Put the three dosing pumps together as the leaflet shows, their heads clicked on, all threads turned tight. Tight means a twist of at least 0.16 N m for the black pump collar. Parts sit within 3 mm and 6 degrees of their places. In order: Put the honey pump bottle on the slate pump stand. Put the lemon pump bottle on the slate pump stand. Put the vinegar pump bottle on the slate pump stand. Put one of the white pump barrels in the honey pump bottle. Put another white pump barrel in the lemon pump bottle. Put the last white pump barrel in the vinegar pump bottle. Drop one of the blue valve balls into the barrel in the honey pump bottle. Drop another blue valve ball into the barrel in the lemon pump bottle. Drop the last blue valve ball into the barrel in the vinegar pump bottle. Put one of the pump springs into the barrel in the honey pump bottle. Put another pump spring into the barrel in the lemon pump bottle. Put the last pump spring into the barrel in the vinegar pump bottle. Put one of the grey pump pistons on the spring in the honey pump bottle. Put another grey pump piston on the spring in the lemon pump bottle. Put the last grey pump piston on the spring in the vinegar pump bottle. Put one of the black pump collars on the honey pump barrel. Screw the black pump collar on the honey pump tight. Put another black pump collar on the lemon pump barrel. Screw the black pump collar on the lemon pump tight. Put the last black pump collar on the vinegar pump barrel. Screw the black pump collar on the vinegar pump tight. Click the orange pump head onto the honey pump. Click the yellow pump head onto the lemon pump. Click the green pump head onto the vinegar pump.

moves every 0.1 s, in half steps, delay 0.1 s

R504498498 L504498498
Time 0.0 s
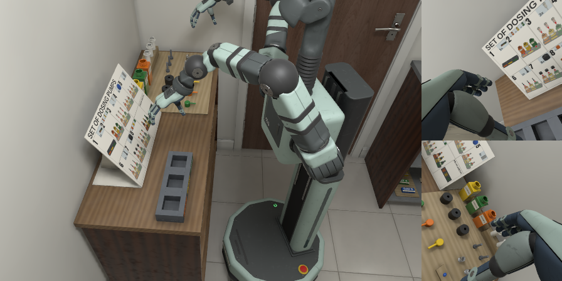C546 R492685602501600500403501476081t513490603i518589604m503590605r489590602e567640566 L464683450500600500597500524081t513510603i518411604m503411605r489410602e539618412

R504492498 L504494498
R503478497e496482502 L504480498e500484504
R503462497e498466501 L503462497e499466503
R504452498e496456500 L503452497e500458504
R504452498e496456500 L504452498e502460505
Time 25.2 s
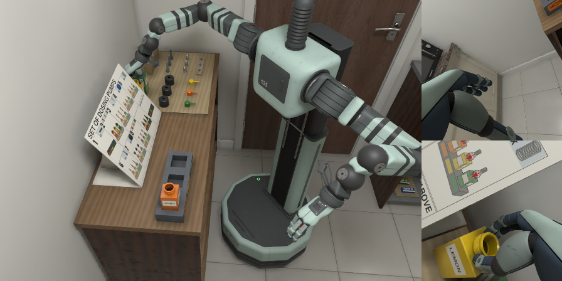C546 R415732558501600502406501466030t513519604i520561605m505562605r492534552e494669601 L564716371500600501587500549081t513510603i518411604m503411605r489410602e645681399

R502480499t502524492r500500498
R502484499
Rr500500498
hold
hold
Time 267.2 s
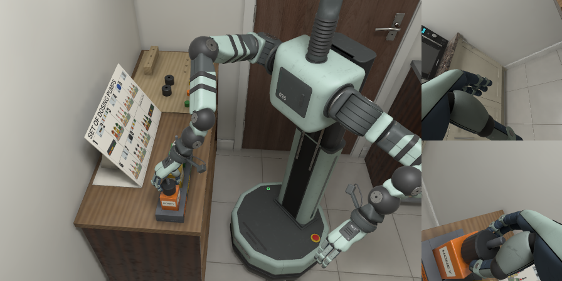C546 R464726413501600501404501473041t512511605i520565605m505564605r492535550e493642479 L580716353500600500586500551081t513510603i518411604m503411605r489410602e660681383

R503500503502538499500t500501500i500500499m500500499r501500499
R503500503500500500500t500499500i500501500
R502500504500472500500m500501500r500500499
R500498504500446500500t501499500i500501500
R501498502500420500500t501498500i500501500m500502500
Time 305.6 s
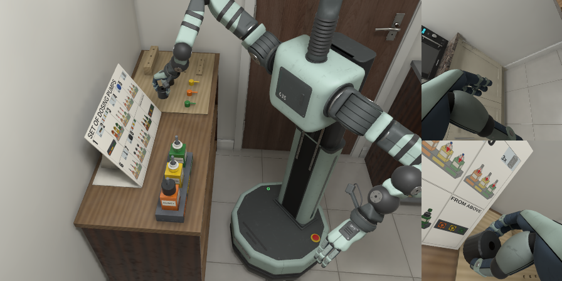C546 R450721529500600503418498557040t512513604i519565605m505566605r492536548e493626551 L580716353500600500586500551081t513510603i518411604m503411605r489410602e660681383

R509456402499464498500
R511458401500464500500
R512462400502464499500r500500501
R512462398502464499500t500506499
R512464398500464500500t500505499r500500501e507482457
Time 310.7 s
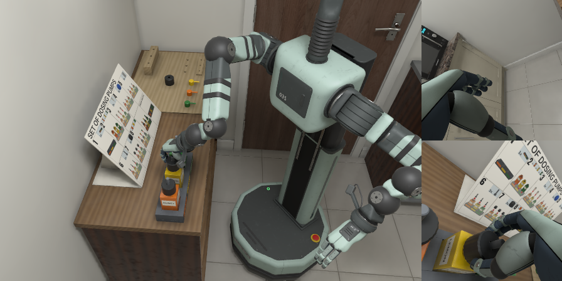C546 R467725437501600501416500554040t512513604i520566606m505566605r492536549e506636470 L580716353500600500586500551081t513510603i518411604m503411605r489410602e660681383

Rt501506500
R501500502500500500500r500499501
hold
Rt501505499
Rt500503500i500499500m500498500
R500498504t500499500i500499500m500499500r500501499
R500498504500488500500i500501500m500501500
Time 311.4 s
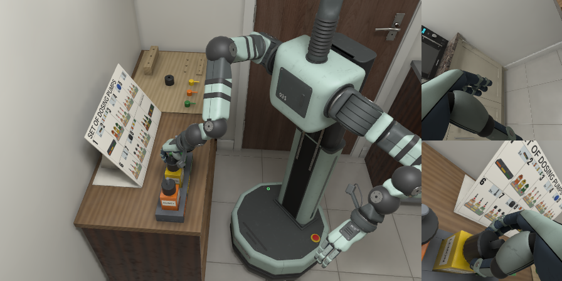C546 R467725437501600501416500554041t512513604i520566606m505566605r492535550e507636469 L580716353500600500586500551081t513510603i518411604m503411605r489410602e660681383

R502498504500470500500
R500498504498446501500t500499500i500502500m500502500
R498498505498420501500i500502500
R500498504500402500500t500495500i500505500m500505500r500500501
R500498504500398500500t500493500i500506500m500505500r500499503
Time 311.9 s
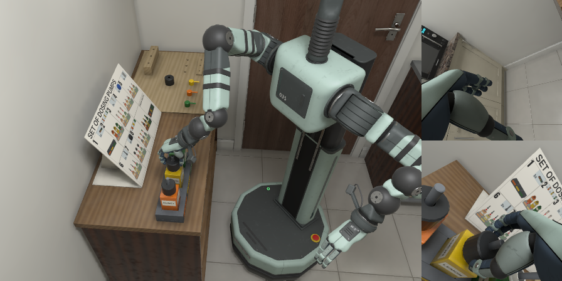C546 R466725437500600501401500516045t513511605i520567606m505568605r492536549e504629477 L580716353500600500586500551081t513510603i518411604m503411605r489410602e660681383

R500498504499398498500r500499504
R501500502499398498500t500497500r500499504
R501500502497398499500t500500499r500499504
R499498503497396499500t500501500e452520589
R499498503498396501500
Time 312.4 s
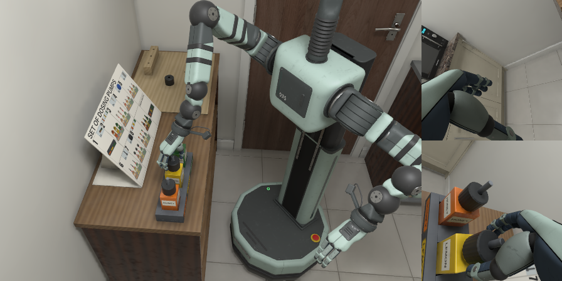C546 R467725437501600502431502428056t513505605i520573606m505573605r492534554e493623500 L580716353500600500586500551081t513510603i518411604m503411605r489410602e660681383

R499498503498396501500
R499498503499396498500
R499500503499396498500
R499500503500398500500
R499500503500398500500
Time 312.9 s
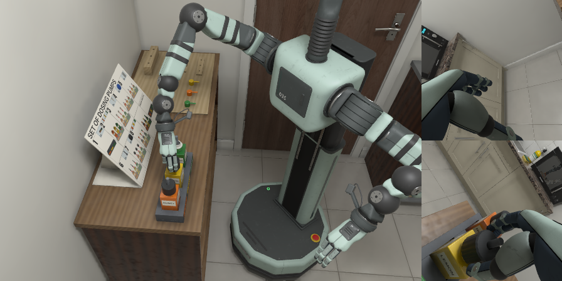C546 R467724437500600500522500403055t513505605i520573606m505573605r492534555e485631509 L580716353500600500586500551081t513510603i518411604m503411605r489410602e660681383

R500500504500398500500
R502500504500398500500
R502500504500398500500
R502500504502398499500
R502498504502410499500t500503500i500498500m500497500
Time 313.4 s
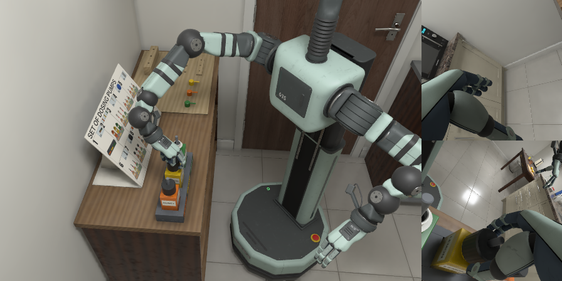C546 R466725437500600499593499464055t513505605i520573606m505573605r492534555e483646493 L580716353500600500586500551081t513510603i518411604m503411605r489410602e660681383

R502498505500434500500t500504500i500496500m500495500
R502498505500460500500m500495500
Rt500504500i500496500m500495500
Rt500504500i500495500
Rt500504500
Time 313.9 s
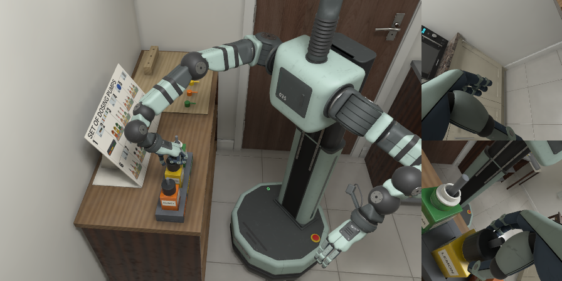C546 R466725437501600500598499517047t513509605i520569606m505568605r492534555e486658483 L580716353500600500586500551081t513510603i518411604m503411605r489410602e660681383

Ri500499500
R501500502500502500500t501513498i499494499m500493498r500500498
R502500504500526500500t501523495i499489498m500488497
R502500504500568500500t501523495i499488498r500500497
R500498504500598500500t501520495m499488497
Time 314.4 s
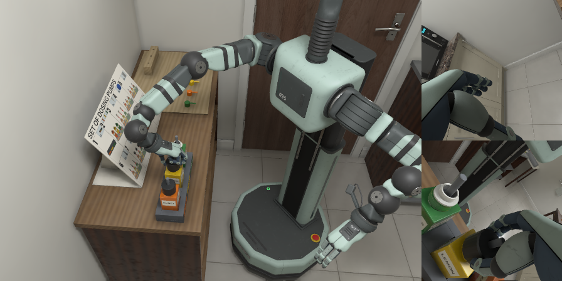C546 R467725437501600500600499509039t513514604i520566605m505566605r492534554e485656485 L580716353500600500586500551081t513510603i518411604m503411605r489410602e660681383

R502498504500608500500t502514498i499491499m499491499r500500498
R502498504498608501500t502510498i499494499m500493499r500500498e495428572
R501498502498608501500t502507499i499495499m500494499r500500498
R501498502500608500500t501505499i499496499m500496499r500500498
R501498502500608500500t501505500i499497500r500501498
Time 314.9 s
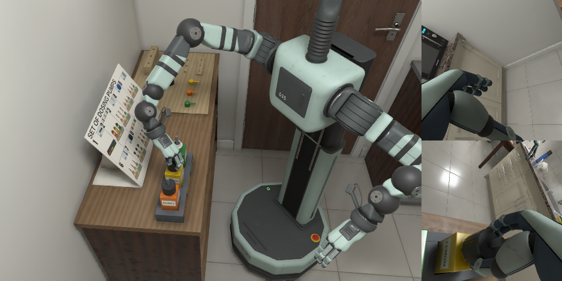C546 R467725437501600500562500422040t513513604i520565605m505565605r492534551e483637503 L580716353500600500586500551081t513510603i518411604m503411605r489410602e660681383

R501498502498608501500t501504500i500498500m500498500r500501499
R501498502499608503500t501504500r500501501
R501498502501608502500
R501500502500606500500t501506500m500497500
R500500500500604500500
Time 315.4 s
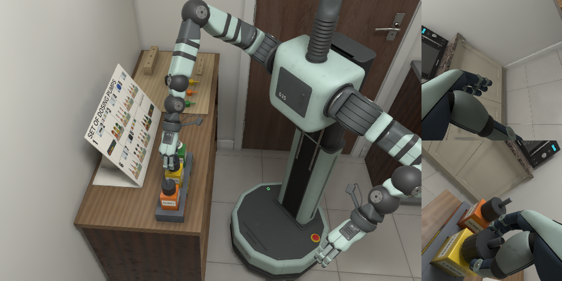C546 R467725437500600501464501407041t512512605i520565605m505565605r492535550e488626508 L580716353500600500586500551081t513510603i518411604m503411605r489410602e660681383

R500500500500602500500t501505499
R500500500501604502500t501504499i499498500m500497499
R500500500501608502500t501503500r500499501
R500500500500610500500m500498499
R500500500500610500500t502506500
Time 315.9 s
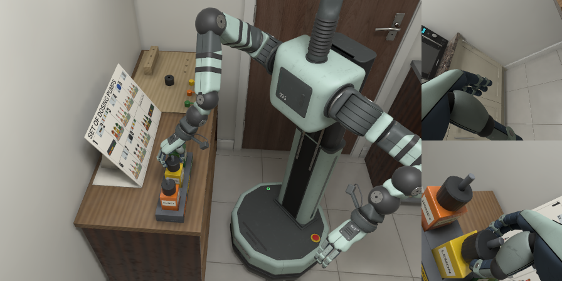C546 R466725438501600501402501479041t512511604i520565605m505564605r492535551e500624485 L580716353500600500586500551081t513510603i518411604m503411605r489410602e660681383

R503500501500594500500t501504500i500499500m500499500
R504500500500550500500t500501500i500501500m500500501
R503500501500506500500t500499500m500501500r500501499
R501500502500476500500i500501500
R501500502500452500500t501499500i500501500m500501500e484480529
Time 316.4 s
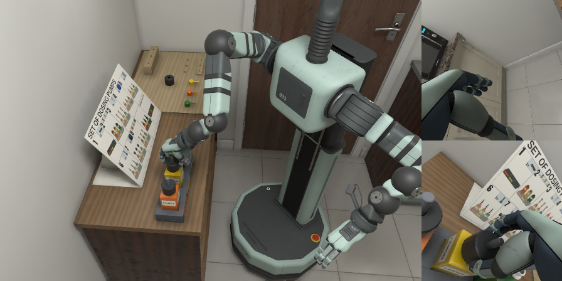C546 R466725437500600501408500539043t512511605i520566605m505565606r492534551e506632473 L580716353500600500586500551081t513510603i518411604m503411605r489410602e660681383

R501500502500424500500t501499500i500502500m500502500
R501500502499404498500t500496500i500505500m500505500
R502500504499398498500t500494500i500507500m500508500r500499502
R502500504500398500500t500496500i500505500m500506500r500499504
R502498504500398500500t500499500
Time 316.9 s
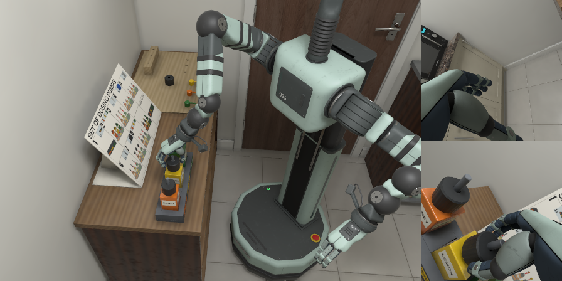C546 R466725437501600501405501467051t512507605i520570605m505570606r492535551e498624488 L580716353500600500586500551081t513510603i518411604m503411605r489410602e660681383

R501498502499398498500r500500503
R499498503497396499500e457526580
R499500503497396499500
R499500503499396498500
R499498503500396500500
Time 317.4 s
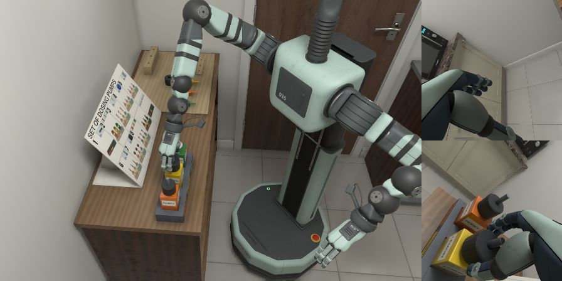C546 R467725437500600501473501404055t512505605i520573605m505573606r492534555e488627509 L580716353500600500586500551081t513510603i518411604m503411605r489410602e660681383

R499498503498396501500
R501500502499396498500
R502500504499398498500
R502500504500398500500
R502500504500398500500
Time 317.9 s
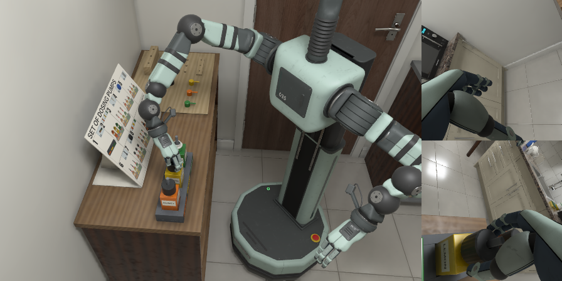C546 R467725437501600500566499425055t512506605i520573605m505573606r492534555e483638502 L580716353500600500586500551081t513510603i518411604m503411605r489410602e660681383

R502500504500398500500
R502500504500398500500
R502498505502408499500t500501500i500497500m500497500e520568436
R502498505502430499500t500504500i500495500m500495500
R503498503500454500500m500495500
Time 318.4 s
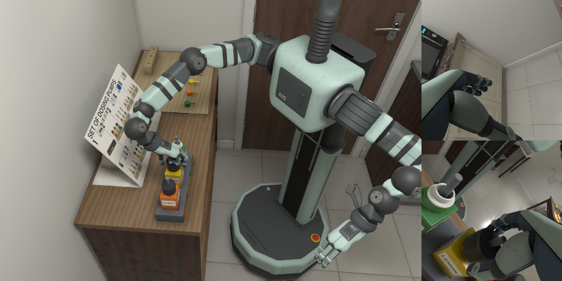C546 R466725437501600500599499510055t512506605i520572605m505573606r492534555e485656484 L580716353500600500586500551081t513510603i518411604m503411605r489410602e660681383

Ri500495500m500495500
R501498506500496500500t500503500m500496500
Rt500504500i500499500
Ri500501500
Rt500502500i500498500m500498500
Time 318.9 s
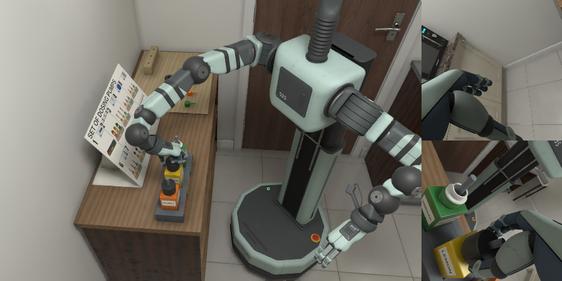C546 R466725437502600500595498531044t512511605i520567605m505566606r492534555e487660481 L580716353500600500586500551081t513510603i518411604m503411605r489410602e660681383

R501500502501518502500t501510498i500493499m500493498r500500499
R502500504501560502500t502520496i499488498m500489497r500500497
R502498504500594500500t502520496m500489497
R500498504499606498500t502517497i499489499
R500498504498610501500t502511498i499492499m500492498r500500498
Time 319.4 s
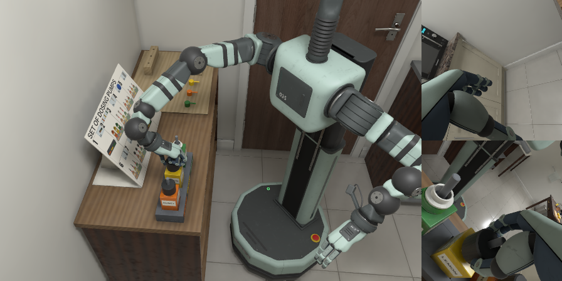C546 R467725437501600500600499491039t512514604i520565605m505564605r492534553e484653488 L580716353500600500586500551081t513510603i518411604m503411605r489410602e660681383

R502496504500612500500t502508499i499494499m500494499r500500498
R502498504500610500500t502506499i499496499m500496499r500500498e503438571
R502498504498610501500t502505500i499497500m500497500r500500498
R502496504500610500500t501504500i499498500m500498500r500501499
R502498504500610500500t501503500
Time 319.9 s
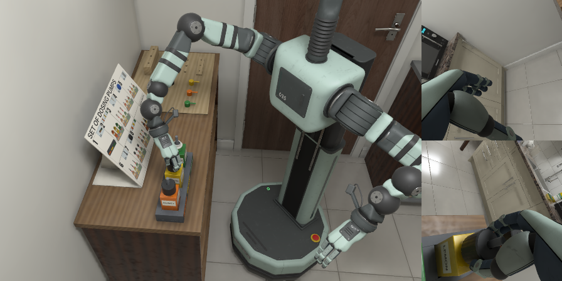C546 R467725437500600500542500409040t512512604i520565605m506564605r492534550e484634506 L580716353500600500586500551081t513510603i518411604m503411605r489410602e660681383

R502498504500608500500t501503500i500498500r500500501
R501498502501608502500t502502500r500499502
R503500501501608502500r500499503
R503500501500606500500
R503498501500604500500t501502500r500500502
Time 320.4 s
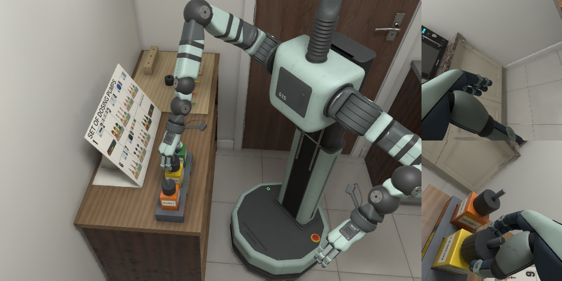C546 R467726437501600501444501417041t512511605i520565605m506564606r492534551e490624504 L580716353500600500586500551081t513510603i518411604m503411605r489410602e660681383

R501500502501606502500m500498500
R501500502501610502500r500500501
R502498499501612502500
R503500501500596500500t501502500i500499500m500499499
R503500501500554500500t500501500i499500500m500500499
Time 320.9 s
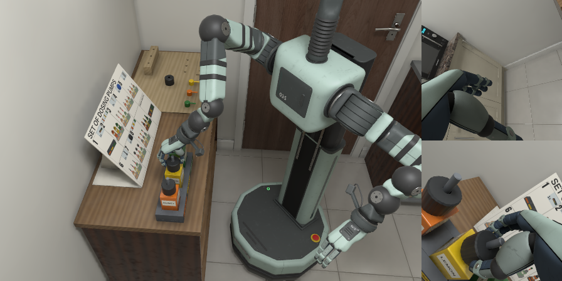C546 R466725438500600501400500504041t512510605i520564606m506564606r492534553e503627479 L580716353500600500586500551081t513510603i518411604m503411605r489410602e660681383

R503500503500512500500t500499500i500501500m500501500
R503500503500478500500
R502500504500450500500t501499500i500501500m500501500
R501500502500418500500t500498500i500502500m500501500e470472560
R501500502502396499500t500496500i500504500m500504500
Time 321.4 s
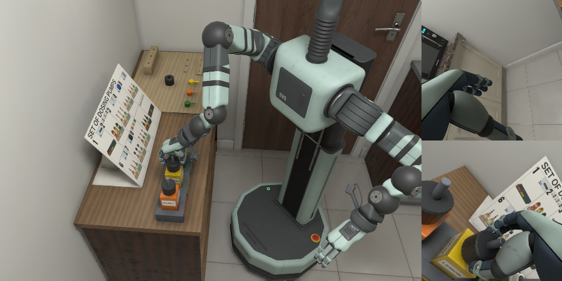C546 R466725438500600501400500508044t512510605i520566606m506565606r492534554e503627478 L580716353500600500586500551081t513510603i518411604m503411605r489410602e660681383

R502500504499394498500t500494500i500507500m500510500
R500498504499396498500t501496500m500509499r500500501
R499498503499396498500t501499500m500505500
R501498502497396499500m500500499r500500502
R501500502497392499500m500498500
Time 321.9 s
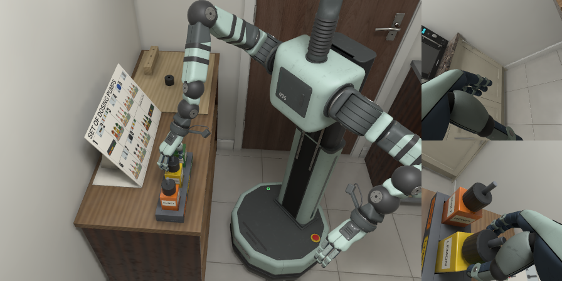C546 R467726437500600502438502422057t512505605i520573606m506575605r492534554e491624502 L580716353500600500586500551081t513510603i518411604m503411605r489410602e660681383

R499500503500388500500
R499500503500386500500
R501498502499386498500
R502500504499386498500
R502500504499386498500
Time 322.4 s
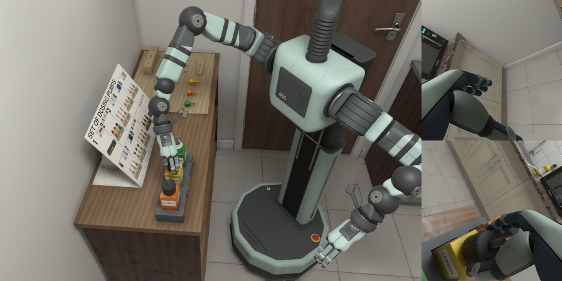C546 R467725437500600501537500407055t513505605i520573606m506573605r492534556e485633506 L580716353500600500586500551081t513510603i518411604m503411605r489410602e660681383

R500500504500386500500
R502500504500388500500
R502500505500388500500
R502498505500390500500m500499500e521580429
R502498504502410499500t500504500i500496500m500495500
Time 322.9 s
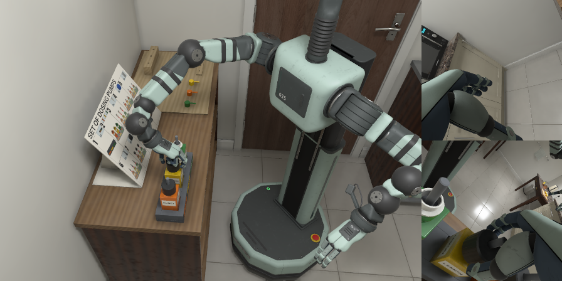C546 R466726437501600499599499490055t513505605i520573606m506573605r492534556e484653488 L580716353500600500586500551081t513510603i518411604m503411605r489410602e660681383

R503498503502436499500
R502498505500464500500t500505500i500496500m500495500
Rt500504500i500495500m500496500
Rt500504500
R502498504501500502500i500498500
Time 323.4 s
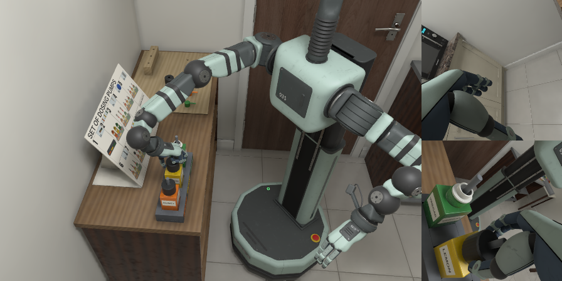C546 R466726437502600500591499541045t513510605i520568606m506567605r492534556e488662479 L580716353500600500586500551081t513510603i518411604m503411605r489410602e660681383

Rt501512498i499495499m500494498r500500498
R502498504500504500500t501523495i499490498m499489497
R502500504500538500500t501524495i499489498m499488497r500500497
R502500504500580500500t501521495i499488498m499488497
R502498504500602500500t501515497i499491499m500490498r500500498
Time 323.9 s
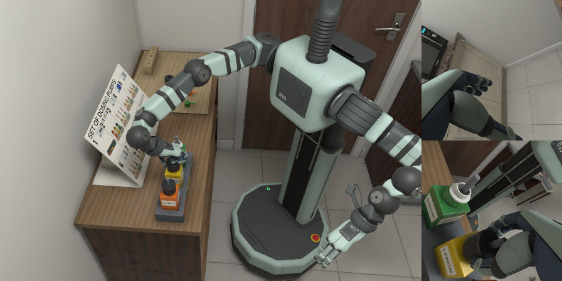C546 R466726437501600500595499530039t512514604i520566605m505565605r492534554e487660481 L580716353500600500586500551081t513510603i518411604m503411605r489410602e660681383

R502498504500608500500t501510498i499494499m500493499r500500498
R502498504498608501500t501507499i500496499m500495499r500500498
R501498502498608501500t501506500i500497500m500496500r500500498e496428570
R501498502500608500500t501505500i500498500r500500498
R500498504500608500500t501504500m500497500r500501499
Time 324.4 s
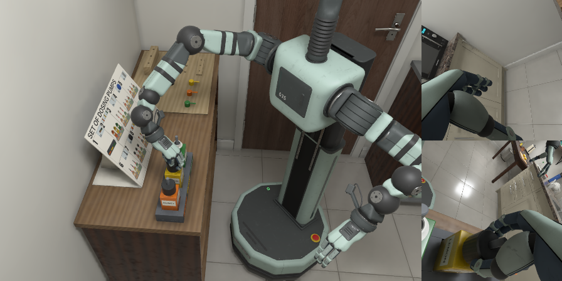C546 R467726437501600500577500436040t512513604i520565605m505565605r492534551e483641499 L580716353500600500586500551081t513510603i518411604m503411605r489410602e660681383

R499500503498608501500
R501500502498608501500r500501501
R501500502501608502500t502504500i499498500r500500502
R499500503501608502500
R501500502500606500500
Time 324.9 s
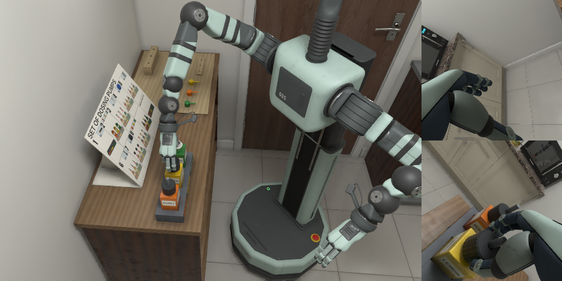C546 R467726437501600501484501401041t512512605i520565605m505565606r492535550e487627509 L580716353500600500586500551081t513510603i518411604m503411605r489410602e660681383

R501500502500604500500t501506499
R501500502501604502500
R500500500501604502500m500496499r500500499
R500500500500604500500i500497500
R500500500500606500500m500497499
